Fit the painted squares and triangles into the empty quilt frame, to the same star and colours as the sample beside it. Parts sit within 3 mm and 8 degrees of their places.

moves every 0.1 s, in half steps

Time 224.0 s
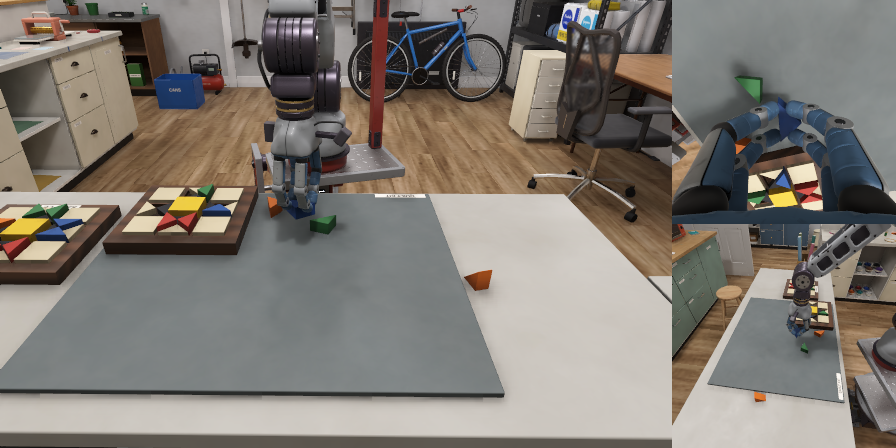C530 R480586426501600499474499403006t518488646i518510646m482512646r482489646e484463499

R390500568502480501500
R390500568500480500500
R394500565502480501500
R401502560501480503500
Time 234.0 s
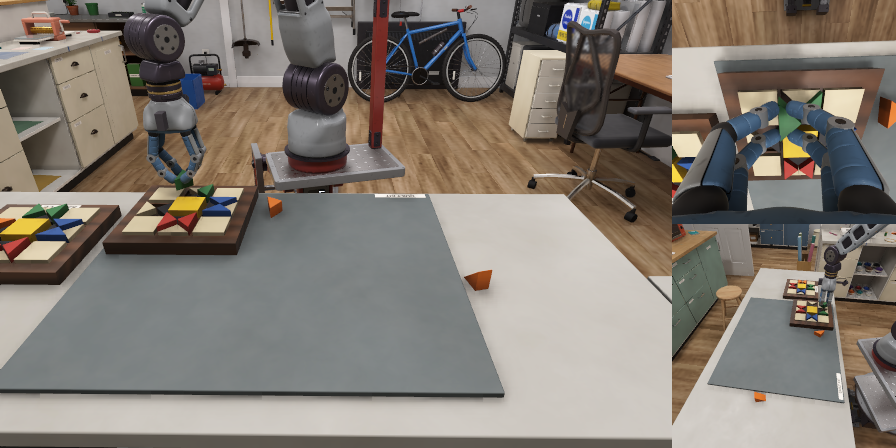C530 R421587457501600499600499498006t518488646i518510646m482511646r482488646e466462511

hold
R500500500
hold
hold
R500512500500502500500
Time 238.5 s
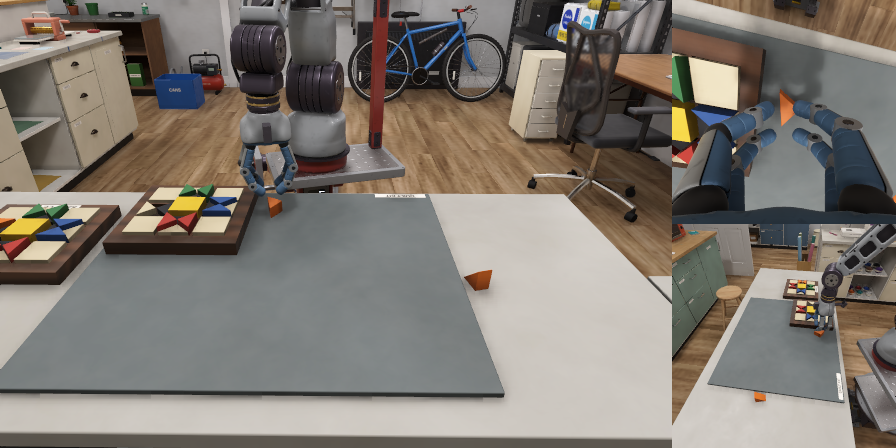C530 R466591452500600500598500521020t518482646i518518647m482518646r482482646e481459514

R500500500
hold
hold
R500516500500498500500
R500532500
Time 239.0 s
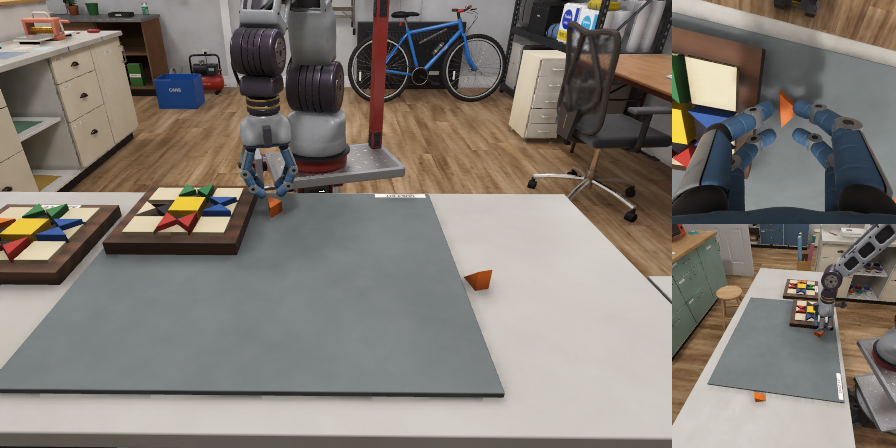C530 R466594452500600500598500521020t518482646i518518647m482518646r482482646e481459513

R502538501500498500500
R502532501
R500522500498498499500
R500512500
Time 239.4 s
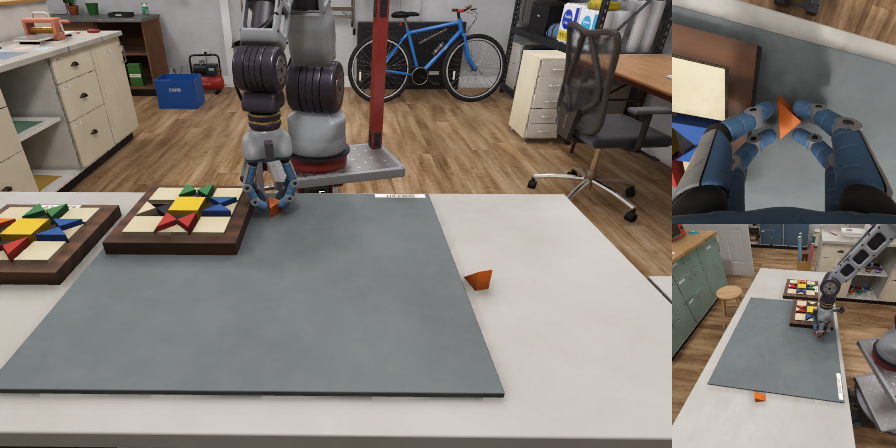C530 R466600452501600499597499522020t518482646i518518647m482518646r482482646e479461507

hold
hold
Rt500501500i500498500m500499500r500501500
Rt500504500i500495500m500496500r500504500
hold
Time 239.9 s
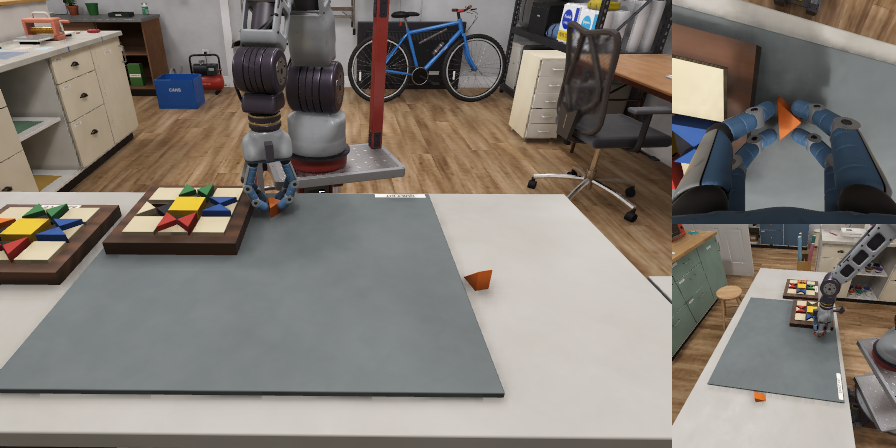C530 R466600452501600499597499522015t518485646i518515647m482516646r482484646e479461507

Rt500504500i500495500m500496500r500504500
Rt500504500i500495500m500496500r500504500
Rt500504500i500495500m500496500r500504500
Rt500499500i500500499m500495500r500499500
Rt500502499i500495498m500496499r500504499
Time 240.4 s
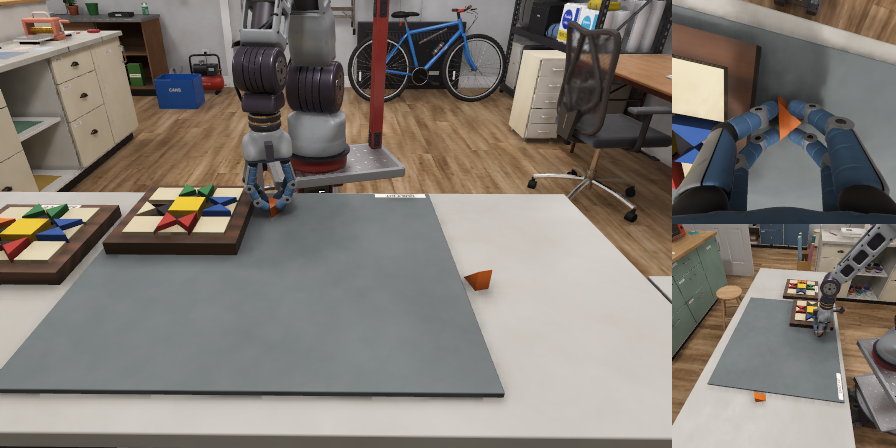C530 R466600452501600499597500522009t518487647i518512647m482512647r482487647e479461507

Rt500506497i500490495m500492496r500509496
Rt500509496i500488495m500491495r500513495
Rt500507497i500491496m500493496r500509496
Ri500492497m500493497
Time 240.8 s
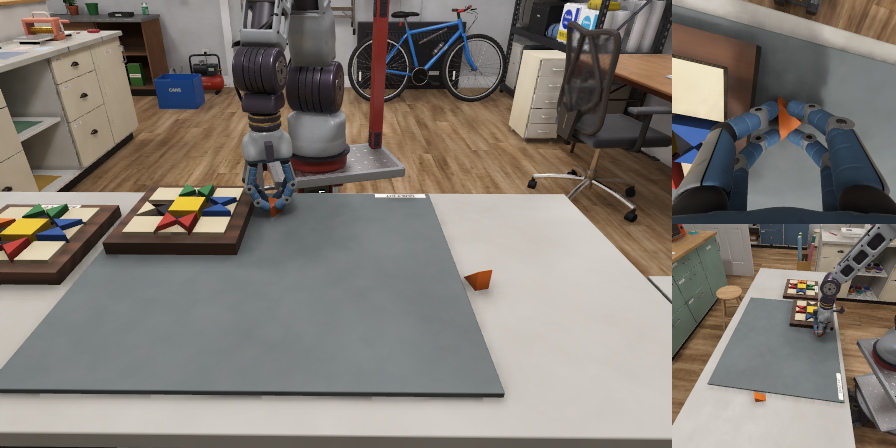C530 R466600452501600499597499522007t518488646i518511646m482511646r482488646e479461507

Rt500506498r500508497
hold
hold
R500488500
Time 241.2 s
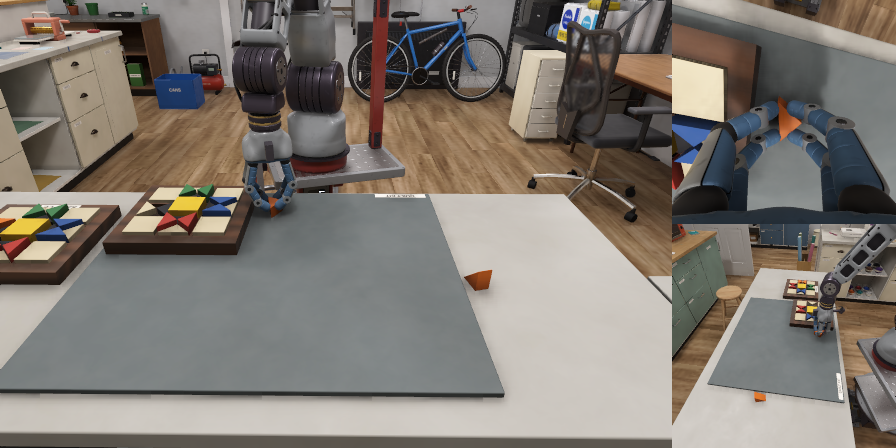C530 R466600452501600499597499522007t518488646i518511646m482511646r482488646e479461507

R498474499
R496458500502504501500
R488448500502510501500
R469450499500530500500
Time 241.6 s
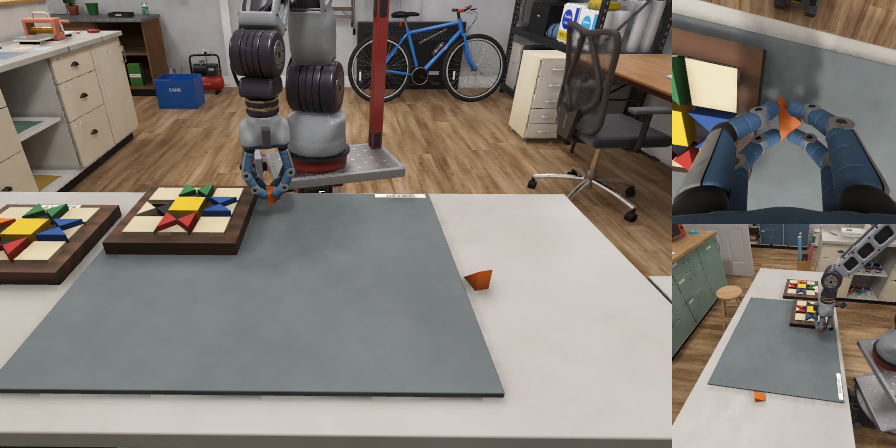C530 R465591452500600499598500519007t518488646i518511646m482511646r482488646e480459514

R446460495500552500500
R423476494500574500500
R409490496500588500500
R403498495500594500500
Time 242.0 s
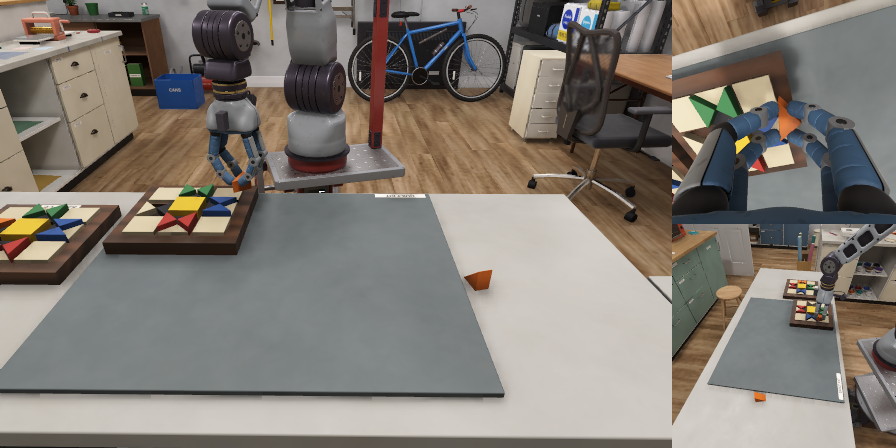C530 R450585450501600499595499468007t518488646i518511646m482511646r482488646e477459515

R403500495502594501500t500508497i500489496m500491496r500510496
R403500495502594501500i500488496m500490496r500511496
R403502495500594500500t500509496i500487495m500489495r500512495
R407502495499590502500
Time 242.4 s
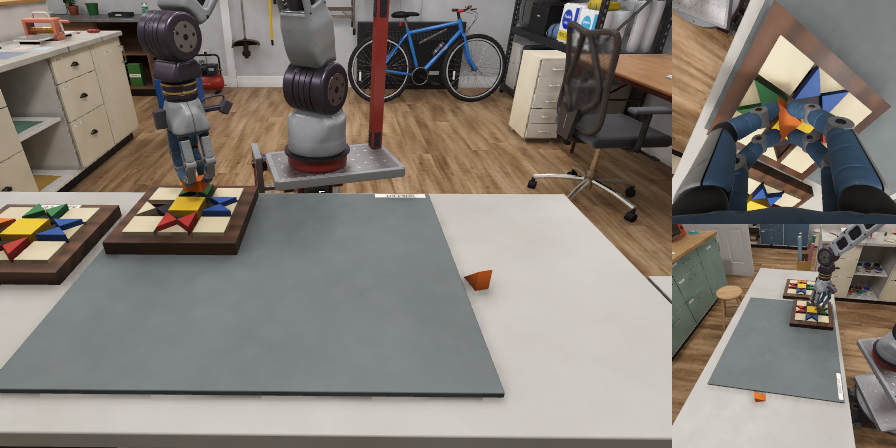C530 R428586449501600499550499414007t518488646i518511646m482511646r482489646e468462509

R414502494501582503500
R434504496502566501500m500489496
R454508497500548500500
R473508499499526502500
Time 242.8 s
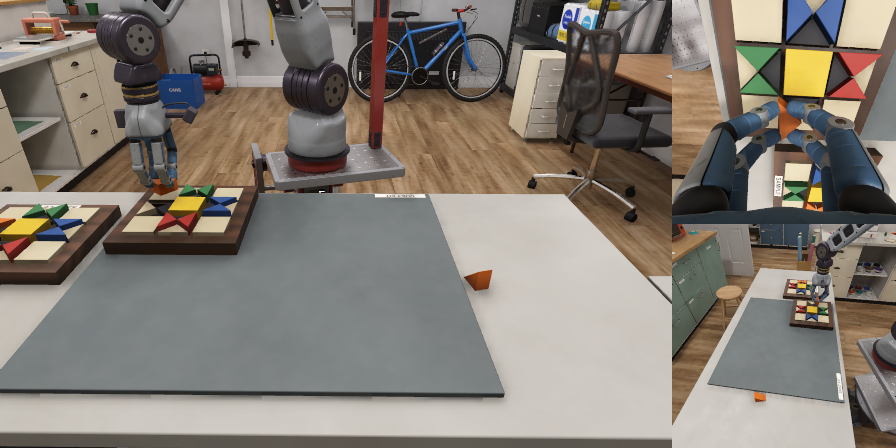C530 R413587448501600500502500400006t518489646i518511646m482511646r482489646e460465505

R489506499499510502500
R498504499
hold
hold
